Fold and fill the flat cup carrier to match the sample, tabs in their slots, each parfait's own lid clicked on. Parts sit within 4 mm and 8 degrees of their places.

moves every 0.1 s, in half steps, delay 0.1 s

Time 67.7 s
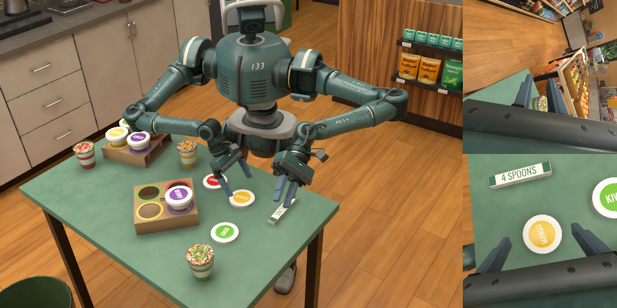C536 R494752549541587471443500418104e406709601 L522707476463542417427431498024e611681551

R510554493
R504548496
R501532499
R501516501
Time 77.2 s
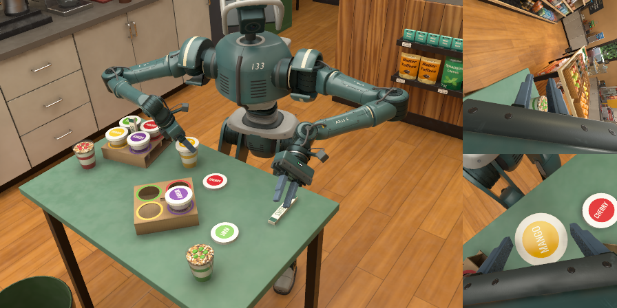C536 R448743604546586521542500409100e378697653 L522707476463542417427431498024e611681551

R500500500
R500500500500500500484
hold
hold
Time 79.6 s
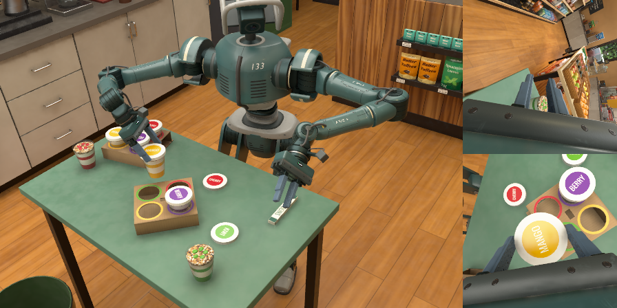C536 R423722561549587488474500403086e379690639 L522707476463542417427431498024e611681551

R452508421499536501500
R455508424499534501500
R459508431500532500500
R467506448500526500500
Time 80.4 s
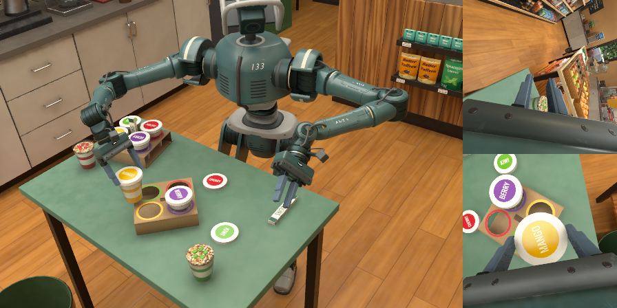C536 R408725536539587470438500421086e383690626 L522707475463542417427431498024e611681551

hold
R501500499
R513500490
R526500481
R546498467
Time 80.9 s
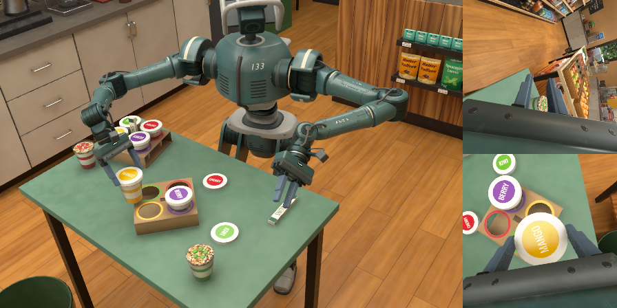C536 R409725535539587469438500421086e383690626 L522707476463542417427431498024e611681551

R559502458
R553514460
R537526473
R517536489
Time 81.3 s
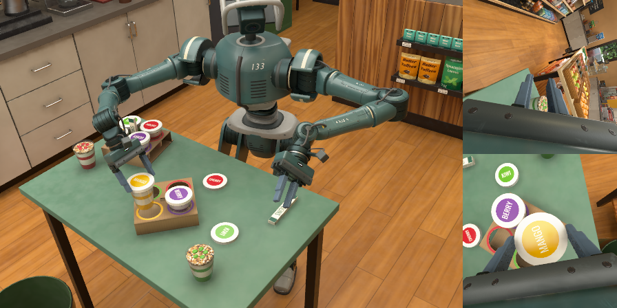C536 R420727527539587470438500421086e388691617 L522707475463542417427431498024e611681551

R506542497
R500544500
R500542500
R500534500
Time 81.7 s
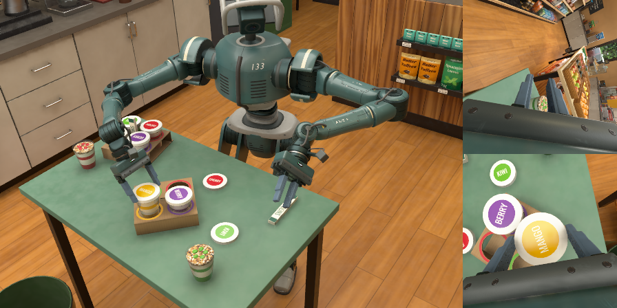C536 R422735525539587469438500421086e389695616 L522707476463542417427431498024e611681551

R500526500
R499520501
R499514501
R500506500
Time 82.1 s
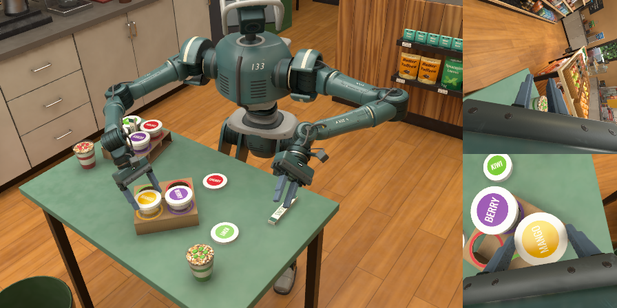C536 R422742525539587470438500421086e389697616 L522707475463542417427431498024e611681551

hold
R500504500
hold
R500500500
hold
hold
hold
R500498500
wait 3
R500498500500500500509
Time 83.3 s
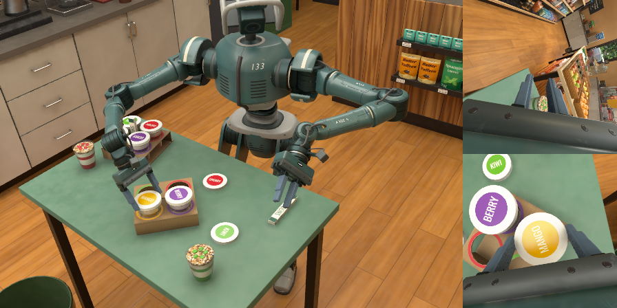C536 R422742525539587469438500421086e389698616 L522707475463542417427431498024e611681551

R500500500
hold
hold
hold
hold
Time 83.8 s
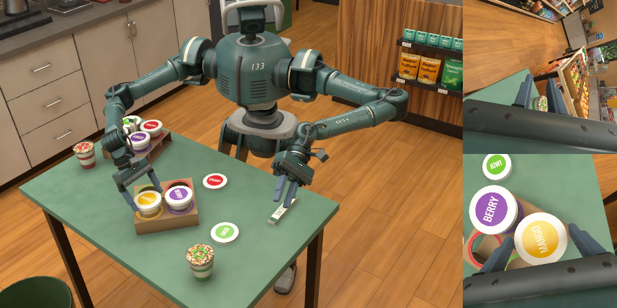C536 R422742525539587469438500421095e389698616 L522707476463542417427431498024e611681551

R500486500
R503472506500498500509
R505460531500494500500
R509460558501488504500
R511466581503484506500
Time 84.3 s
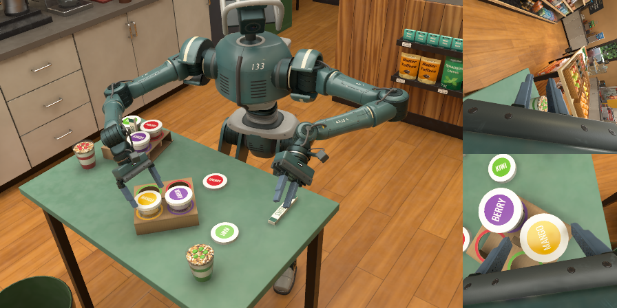C536 R422737528540587470440500420104e388696618 L522707475463542417427431498024e611681551

R515476597503482506500
R516480604503480506500
R519482604504478504500
R524484601504478504500
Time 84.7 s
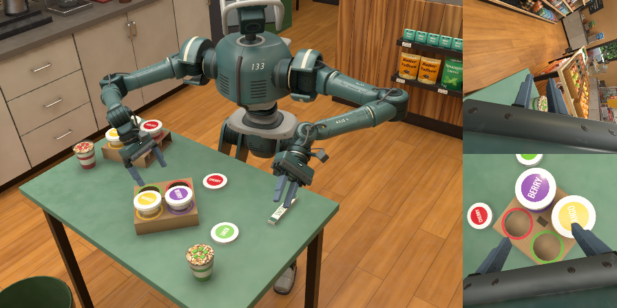C536 R425731547539589476451498413104e382693631 L522707476463542417427431498024e611681551

R533488596503478506500
R555508572503478506500
R575530544504480504500
R587546525504480504500e509512463
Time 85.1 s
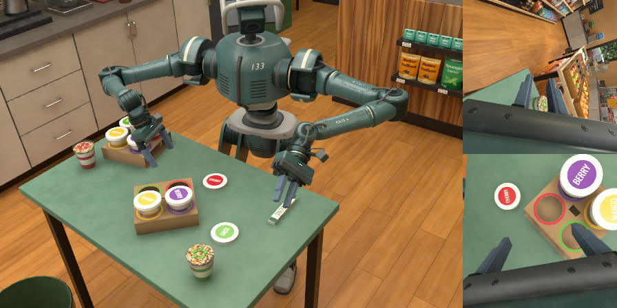C536 R433729566538591484465498406104e379692642 L522707476463542417427431498024e611681551

R590550516504482504500
R590550513503482506500
R587552513501482504500
R582548513501482504500
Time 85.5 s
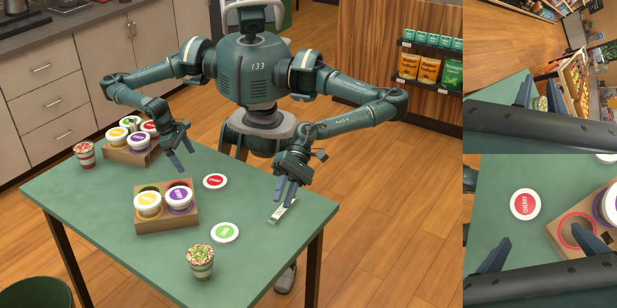C536 R452740571537593491478499402104e382695631 L522707476463542417427431498024e611681551

R573542510501484504500
R556532507503488503500
R538522505501494501500
R517510503
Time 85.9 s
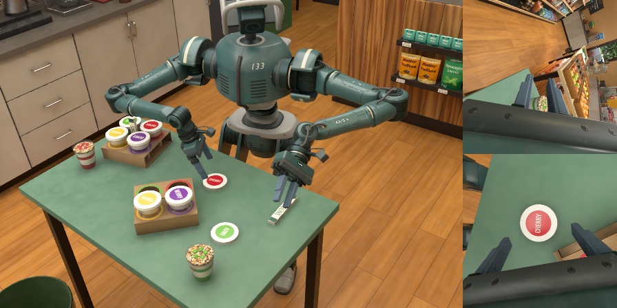C536 R467749573534594497490500401104e388701620 L522707476463542417427431498024e611681551

hold
R500500500
R500500500500498500500
hold
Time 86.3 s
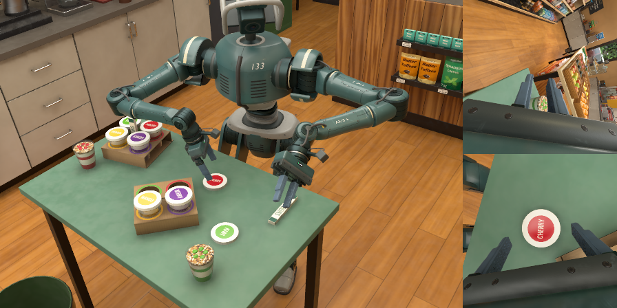C536 R470750574534594497491500400104e389702618 L522707476463542417427431498024e611681551

hold
R507516499
R514534500
R517552500
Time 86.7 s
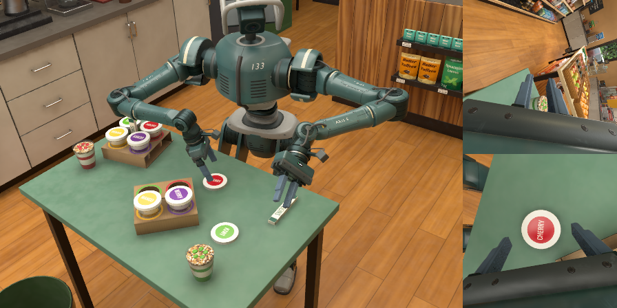C536 R471752574534594497492500400104e390703618 L522707476463542417427431498024e611681551

R513556499
R507548502
R501534501
R500518500
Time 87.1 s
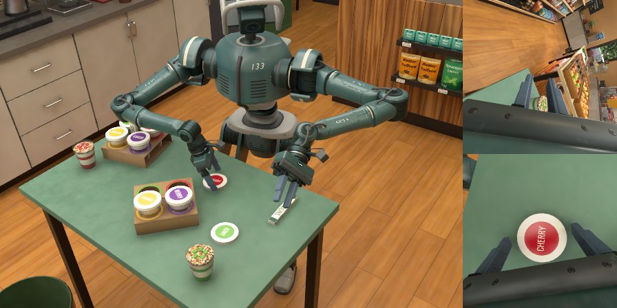C536 R473763574534594497492500400104e392708617 L522707476463542417427431498024e611681551

hold
hold
R500498500500500500480
hold
hold
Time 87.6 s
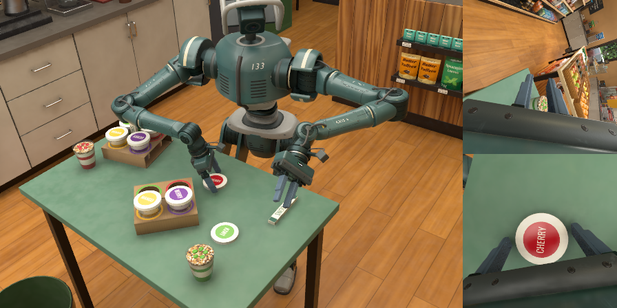C536 R473764574534594497492500400099e392709618 L522707476463542417427431498024e611681551

hold
hold
hold
R500500500500500500497
R500500500500500500497
R500500500500500500497
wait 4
R500482500
R496460501500502500500
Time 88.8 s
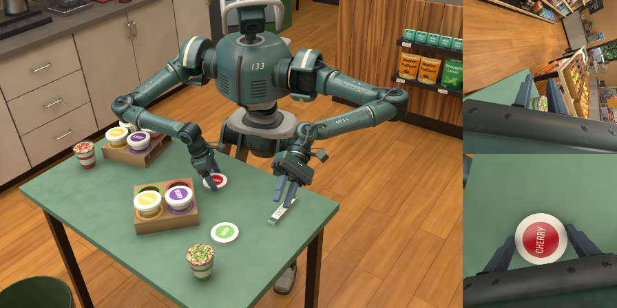C536 R473764574534594497491500400087e392709618 L522707476463542417427431498024e611681551

R477438508500510500500
R457426516500520500500
R440420524500528500500e456450558
R431420530500532500500e456448573
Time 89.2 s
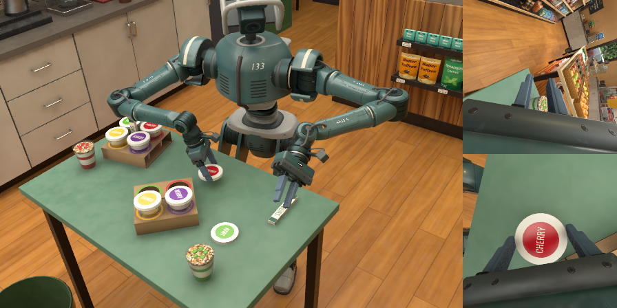C536 R468752575534594495484500401087e388703621 L522707475463542417427431498024e611681551

R426426532500534500500e457452588
R421434534500536500500e467456593
R416448533501538499500e472462607
R413462536501538499500
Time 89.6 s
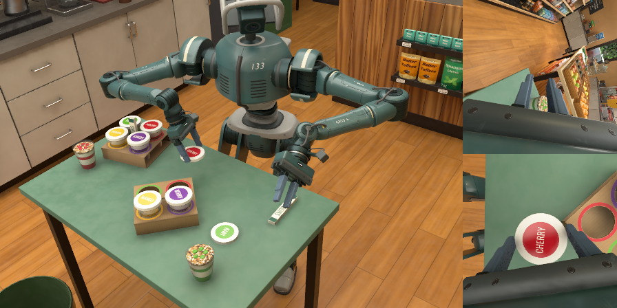C536 R452736582531594486460500408087e379693639 L522707476463542417427431498024e611681551

R411478538501538501500
R413492536501538501500
R413498536500538500500
R411500538500538500500
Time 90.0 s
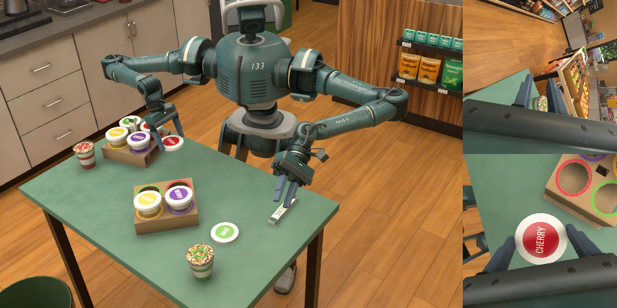C536 R434731590526594478435500424087e377687664 L522707476463542417427431498024e611681551

R411500538500538500500
R411502538501538501500
R411502538501538501500
R411504538500538500500e534486570
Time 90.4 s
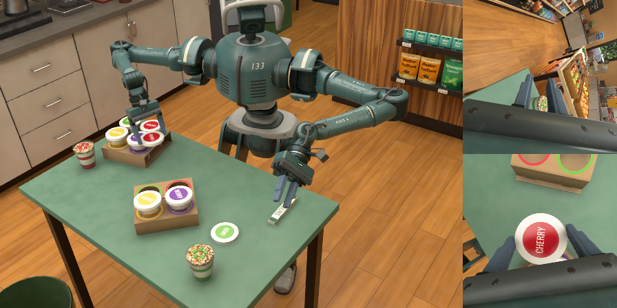C536 R415731598519594471416500445087e383682685 L522707476463542417427431498024e611681551

R410504539500538500500
R410504539500540500500
R410506539501540501500
R411508540501538501500
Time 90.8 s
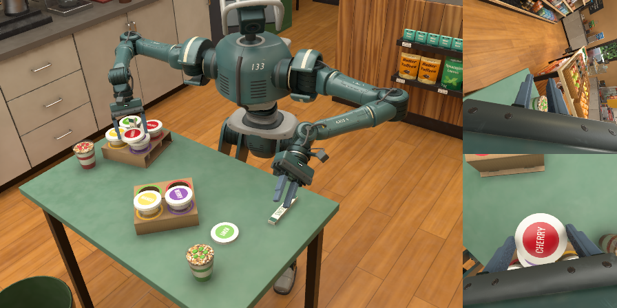C536 R395731606510594467404501471087e390679699 L522707476463542417427431498024e611681551

R410506539500538500500
R410506539500538500500e518496522
R411506538500538500500e514500517
R413506539501538501500
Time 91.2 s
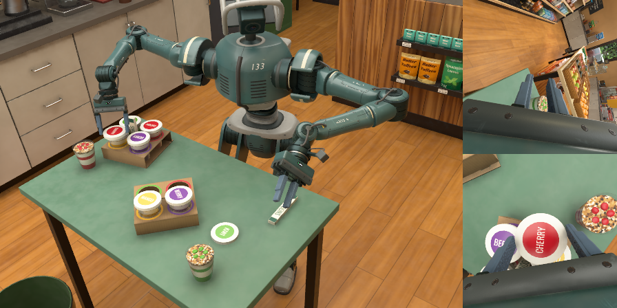C536 R376733614501594466400501500087e395676705 L522707476463542417427431498024e611681551

R416506539501538501500
R421506536500534500500
R440504527500526500500
R461502517501518501500
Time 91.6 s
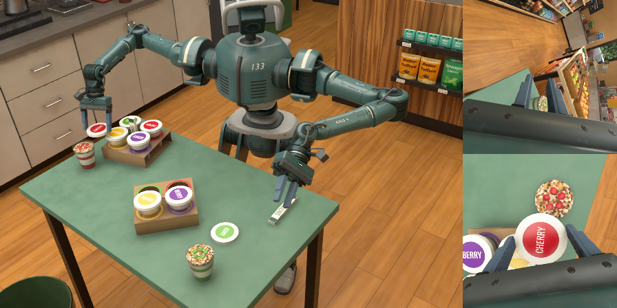C536 R358734622492594467404501527087e397675707 L522707476463542417427431498024e611681551

R480500508
R494500503
hold
hold
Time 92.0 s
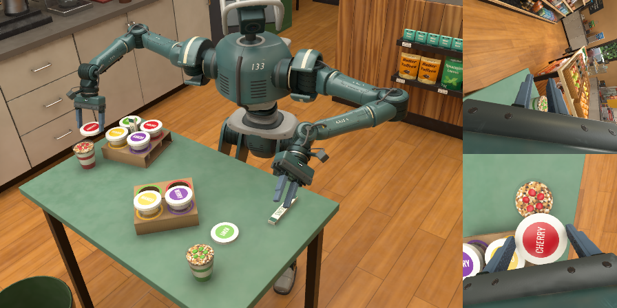C536 R353734625489594469406500534087e396675707 L522707476463542417427431498024e611681551

R496502487496500501500
R491506473491500503500
R484510454486500505500
R480510444484500507500
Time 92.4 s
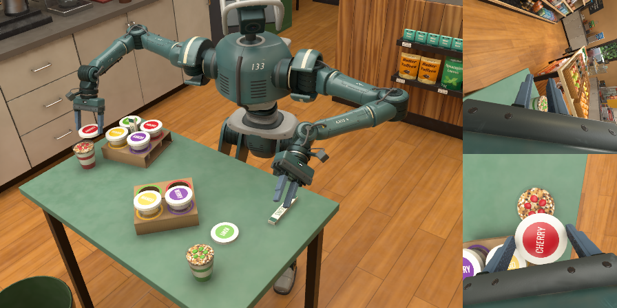C536 R351735621487593465406500534087e396676706 L522707476463542417427431498024e611681551

R481510446484500507500
R485510456487500504500
R491512470491500503500
R495514483
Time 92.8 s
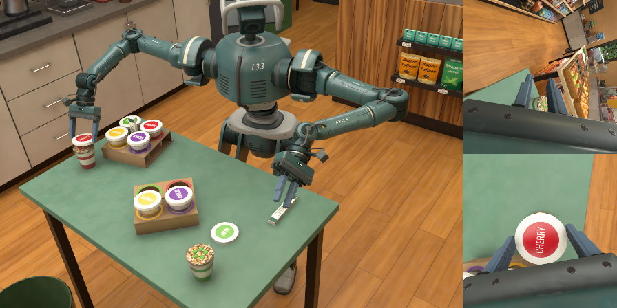C536 R348738610484588455406500534087e392677701 L522707476463542417427431498024e611681551

R496514490501500501500
R496510493504500499500
R497510491510500496500
R497510494516500493500
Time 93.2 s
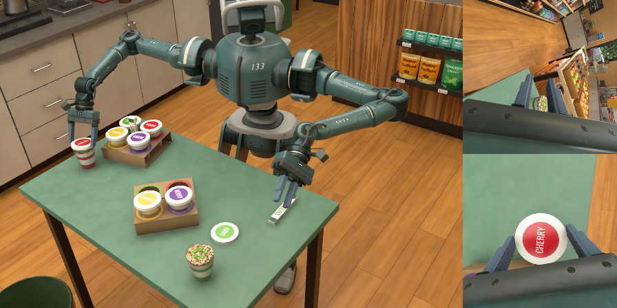C536 R347740608484589457406500534087e390678698 L522707476463542417427431498024e611681551

R499510496517500495500
R499508499517500495500
R500504500510500496500
hold
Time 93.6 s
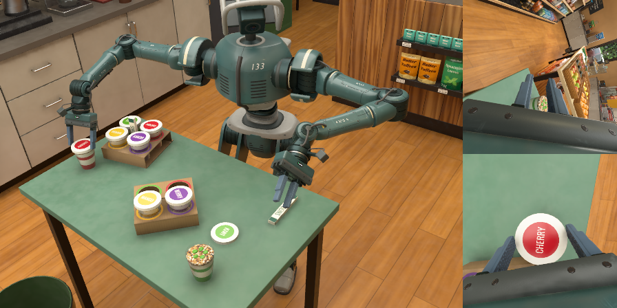C536 R347742607488594468406500534087e386680693 L522707476463542417427431498024e611681551

hold
R500502500500500500509
hold
hold
hold
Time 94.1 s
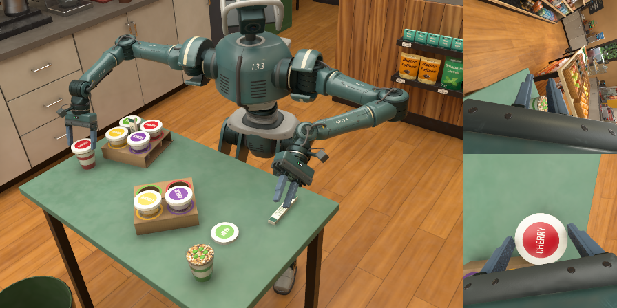C536 R347742607489594468406500534096e386681692 L522707476463542417427431498024e611681551

R500496500
R500484497
R499472496
R499478496
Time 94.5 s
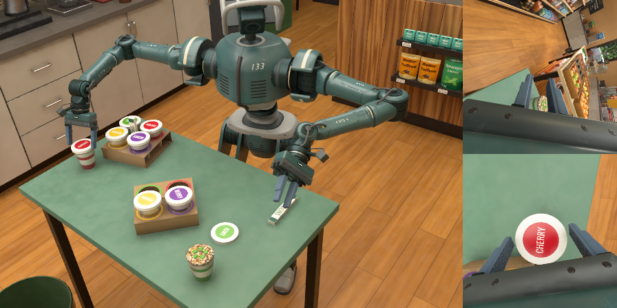C536 R346741607489594468406500534096e386681692 L522707476463542417427431498024e611681551

R499490499
hold
R500500500500500500468
hold
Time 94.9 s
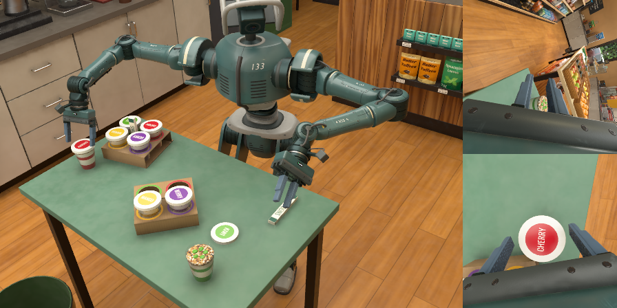C536 R346738607489594468406500534096e386681692 L522707476463542417427431498024e611681551

hold
hold
hold
hold
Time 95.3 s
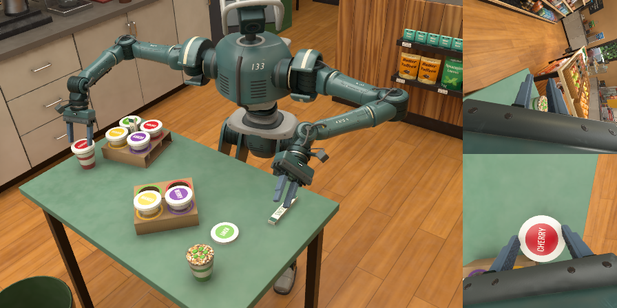C536 R346738607489594468406500534068e386681692 L522707476463542417427431498024e611681551

hold
R500508500
R500514500
R500518500
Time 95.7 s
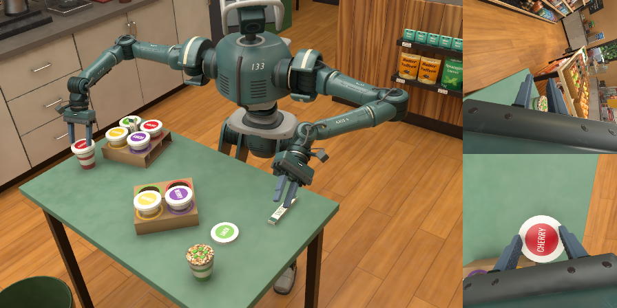C536 R346739607489594468406500534064e386681692 L522707476463542417427431498024e611681551

R500518500
R500522500
R500528500
hold
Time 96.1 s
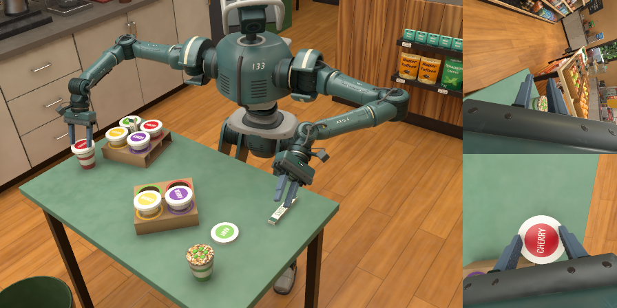C536 R346740607488594467406500534063e386680692 L522707476463541417428431498024e611681551

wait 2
R500532500
R500534500
R500534500
R500534500
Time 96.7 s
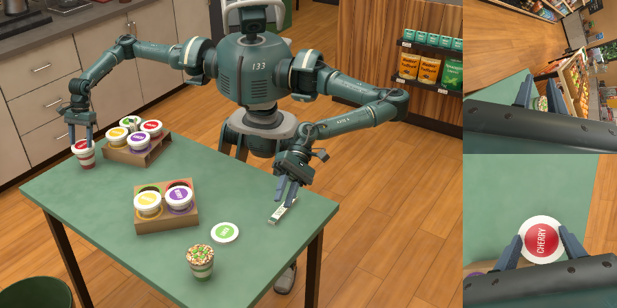C536 R346740607488593466406500534063e386680692 L522707476463541417428431498024e611681551

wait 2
R500520500
R500506500
R500496500
R500486500501500499537
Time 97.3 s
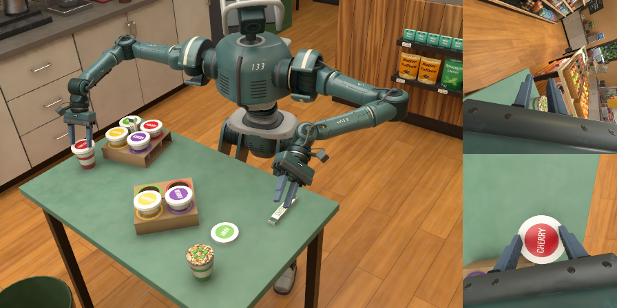C536 R346740607489594468406500534064e386681692 L522707475463542417427431498024e611681551

R500486500500500500500
hold
hold
R500500500
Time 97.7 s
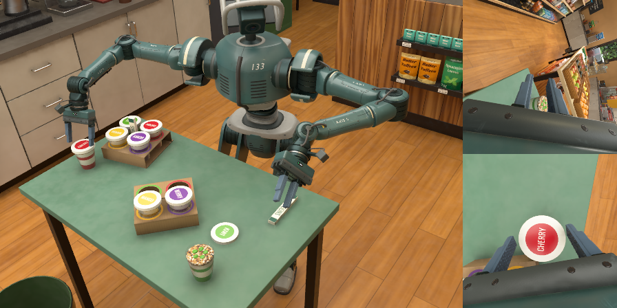C536 R346738607489594468406500534091e386680691 L522707476463542417427431498024e611681551

hold
R500502500
R500512503
R501524504
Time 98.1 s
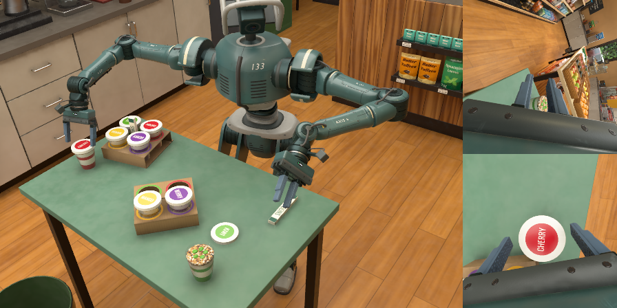C536 R346739607489594468406500534100e386680692 L522707476463542417427431498024e611681551

R501526504
R501522504
hold
R500504500
